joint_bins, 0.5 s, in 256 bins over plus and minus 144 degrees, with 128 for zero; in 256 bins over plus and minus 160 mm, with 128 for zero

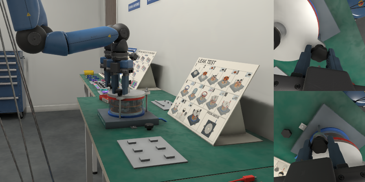R joints -10 2 99 0 -101 146, 444 -149 144, 0 0 -100, -69 72 0, 35. L joints -29 11 88 0 -99 -107, 453 10 146, 0 0 -100, -69 72 0, 34. Torso joints 842. Base. Camera 146 -1206 342, 32 93 -18, 94 -33 1

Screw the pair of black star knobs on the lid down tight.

128 128 128 128 128 144 136 128 128 128 128 128 112 135 128 128 128 128
